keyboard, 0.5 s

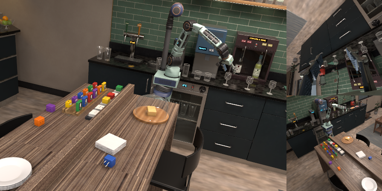R 805 587 2157, 52 71 47, -67 1 74, 74. Base. Camera 842, 5 39 92, 99 -12 0

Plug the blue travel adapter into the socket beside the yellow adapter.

B 35 -1 -2.8
